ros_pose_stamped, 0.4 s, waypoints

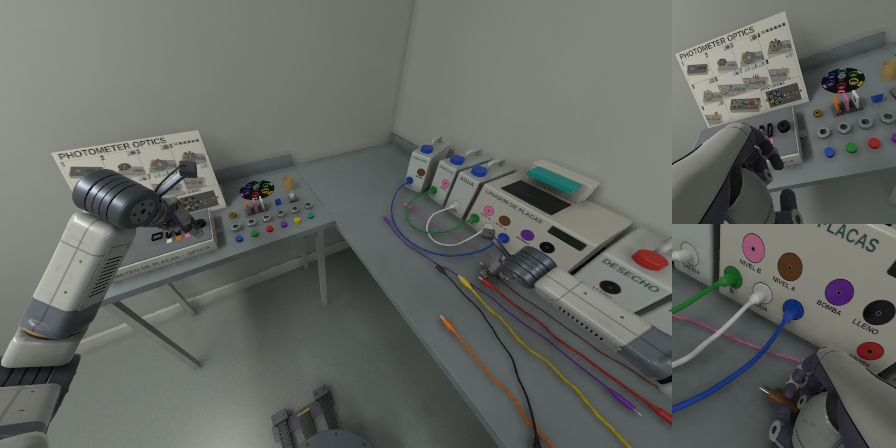R 542 -469 -4, 24 15 -96, 54 -84 0, 0, tips 19 37 105, 18 58 107, 7 44 66, -9 40 59, -21 39 53. L 528 340 196, 20 -22 -96, -75 -67 0, 13, tips 18 -27 106, 17 -67 108, 6 -43 74, -10 -40 66, -21 -39 60. Base. Head 0 43. Camera 133 0 580, 73 0 -68, 0 -100 0
right_pose: {position: {x: 0.5419, y: -0.4692, z: -0.0039}, orientation: {x: -0.950, y: -0.278, z: -0.139, w: 0.039}}
right_gripper: {position: 0.0000}
right_thumb: {thumb_x: 0.0189, thumb_y: 0.0374, thumb_z: 0.1052}
right_index: {index_x: 0.0184, index_y: 0.0578, index_z: 0.1074}
right_middle: {middle_x: 0.0065, middle_y: 0.0437, middle_z: 0.0663}
right_ring: {ring_x: -0.0094, ring_y: 0.0397, ring_z: 0.0589}
right_little: {little_x: -0.0207, little_y: 0.0392, little_z: 0.0534}
left_pose: {position: {x: 0.5284, y: 0.3403, z: 0.1962}, orientation: {x: 0.903, y: -0.404, z: 0.135, w: 0.060}}
left_gripper: {position: 0.0127}
left_thumb: {thumb_x: 0.0177, thumb_y: -0.0273, thumb_z: 0.1061}
left_index: {index_x: 0.0172, index_y: -0.0667, index_z: 0.1080}
left_middle: {middle_x: 0.0065, middle_y: -0.0433, middle_z: 0.0738}
left_ring: {ring_x: -0.0097, ring_y: -0.0402, ring_z: 0.0659}
left_little: {little_x: -0.0213, little_y: -0.0393, little_z: 0.0597}
base: {forward: 0.0000, left: 0.0000, turn_left: 0.000}
head: {pan: 0.000, tilt: 0.750}

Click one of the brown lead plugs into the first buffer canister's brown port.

right_pose: {position: {x: 0.5428, y: -0.4696, z: 0.0432}, orientation: {x: -0.957, y: -0.252, z: -0.135, w: 0.053}}
right_thumb: {thumb_x: 0.0224, thumb_y: 0.0649, thumb_z: 0.0831}
right_index: {index_x: 0.0256, index_y: 0.0299, index_z: 0.0841}
right_middle: {middle_x: 0.0065, middle_y: 0.0447, middle_z: 0.0632}
right_ring: {ring_x: -0.0099, ring_y: 0.0403, ring_z: 0.0573}
right_little: {little_x: -0.0205, little_y: 0.0402, little_z: 0.0519}
left_pose: {position: {x: 0.5286, y: 0.3402, z: 0.1961}, orientation: {x: 0.903, y: -0.404, z: 0.135, w: 0.060}}
left_gripper: {position: 0.0129}
left_thumb: {thumb_x: 0.0178, thumb_y: -0.0267, thumb_z: 0.1066}
left_index: {index_x: 0.0171, index_y: -0.0666, index_z: 0.1079}
left_middle: {middle_x: 0.0065, middle_y: -0.0434, middle_z: 0.0739}
left_ring: {ring_x: -0.0098, ring_y: -0.0410, ring_z: 0.0660}
left_little: {little_x: -0.0212, little_y: -0.0393, little_z: 0.0597}
